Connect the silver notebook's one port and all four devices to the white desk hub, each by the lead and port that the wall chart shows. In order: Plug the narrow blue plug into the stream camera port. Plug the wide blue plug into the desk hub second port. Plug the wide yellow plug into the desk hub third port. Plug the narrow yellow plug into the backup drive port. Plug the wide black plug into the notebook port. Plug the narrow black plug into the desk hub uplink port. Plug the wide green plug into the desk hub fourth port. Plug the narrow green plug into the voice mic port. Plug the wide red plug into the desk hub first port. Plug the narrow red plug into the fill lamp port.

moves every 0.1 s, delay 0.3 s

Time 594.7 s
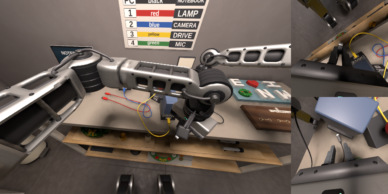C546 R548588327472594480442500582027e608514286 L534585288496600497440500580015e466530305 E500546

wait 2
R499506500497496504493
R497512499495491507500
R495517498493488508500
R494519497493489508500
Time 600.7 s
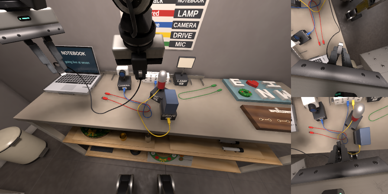C546 R498546323499593536600500503012e560467277 L440535315506600495443499418015e387504272 E500546

R502540555506504500500e499551540 L503514528501462499500
R503541553506504500500e501555536 L503513526500462499500e508497509
R505541550505504500500e499555529 L502512523500462499500
R506539543504502500500e500553523 L502508518501461500500
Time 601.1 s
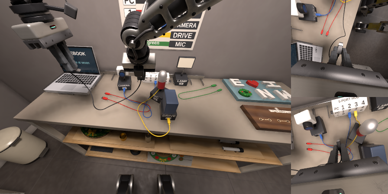C546 R498563346503590543600500495012e551480290 L440541328509600499498500400015e389505276 E500546

R508537536503501499500e499545515 L501506512501461500500
R509531528 L501503507501462500500
R508524521 L500502504501462499500
R506517515 L500501502500466500500
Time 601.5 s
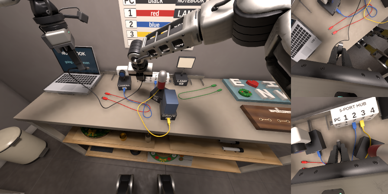C546 R499581366505587548599500490012e551503303 L440547338508600504553499415015e392504279 E500546

R504511509e502515502 L500500501500472500500
R503507506e502512502 L500500500500480500500
R503505504e504509501 L500500499500487500500
R501502502 L500500500500494500500
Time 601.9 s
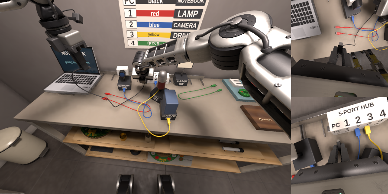C546 R501591375506587550599500489012e549515306 L441548341505599509589500455015e393503280 E500546

hold
hold
L501500500500500500500
hold
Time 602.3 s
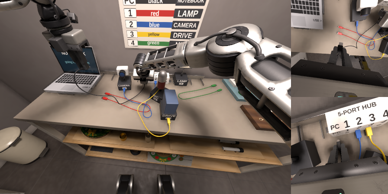C546 R502594377506587550599500489012e550519306 L441548341502599510597500475015e394502280 E500546

hold
R501507507
R502512514
R501510510
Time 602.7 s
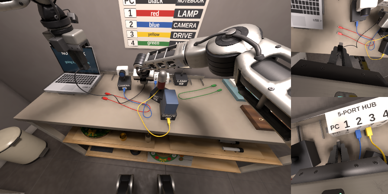C546 R502594377506587550599500489012e550519306 L441548341502599510597500476015e394502280 E500546

hold
R500500500
hold
hold
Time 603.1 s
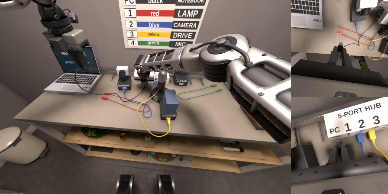C546 R503597380506587549599500489012e548523306 L441548341502599510597500475015e394502280 E500546

hold
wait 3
R501500506
R501500511
R501499509
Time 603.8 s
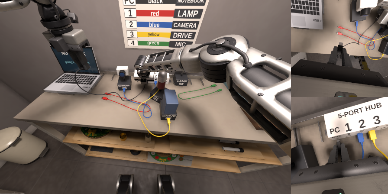C546 R503597380506587550599500489012e548523306 L441548341503599510597500475015e394502280 E500546

hold
hold
R502499508
R502499510
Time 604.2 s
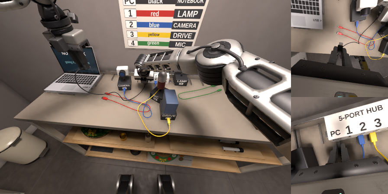C546 R503597382506587549599499489012e546525306 L441548341503599510597500475015e394502280 E500546

R502500510
hold
hold
hold
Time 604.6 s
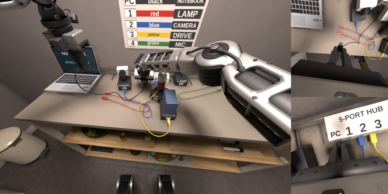C546 R503597384506587548599499489012e545526306 L441548341503599510597500475015e394502280 E500546

R501499502
R500499499
R500499498
hold
L500499499
